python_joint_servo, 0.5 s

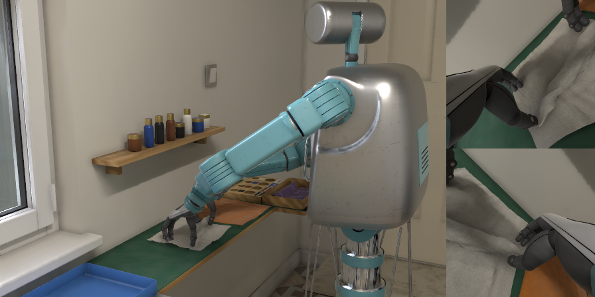R joints 44 6 -53 60 5 -56 50, 580 -68 17, 0 0 -100, 100 0 0, 34, tips 15 22 124, 21 71 125, 4 71 125. L joints 59 25 -89 75 22 -53 76, 551 127 17, 0 0 -100, -100 0 0, 69, tips 15 -5 124, 21 -88 125, 4 -88 125. Torso joints 339. Base. Camera -347 1523 678, 46 -86 -21, -88 -47 -1
right.servo_j([0.762, 0.103, -0.925, 1.054, 0.088, -0.976, 0.878])
right.gripper.move(0.034)
right.move_thumb(0.015, 0.022, 0.124)
right.move_index(0.021, 0.071, 0.125)
right.move_middle(0.004, 0.071, 0.125)
left.servo_j([1.035, 0.429, -1.557, 1.315, 0.377, -0.922, 1.322])
left.gripper.move(0.069)
left.move_thumb(0.015, -0.005, 0.124)
left.move_index(0.021, -0.088, 0.125)
left.move_middle(0.004, -0.088, 0.125)
torso.move(0.339)
base.move(0.000, 0.000, 0.000)

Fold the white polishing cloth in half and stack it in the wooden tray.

right.servo_j([0.764, 0.090, -0.925, 1.014, 0.084, -0.948, 0.878])
right.gripper.move(0.035)
right.move_thumb(0.016, 0.023, 0.125)
right.move_index(0.021, 0.072, 0.125)
left.servo_j([1.025, 0.416, -1.557, 1.284, 0.372, -0.903, 1.319])
left.gripper.move(0.068)
left.move_thumb(0.015, -0.006, 0.124)
left.move_index(0.021, -0.088, 0.126)
left.move_middle(0.004, -0.089, 0.125)
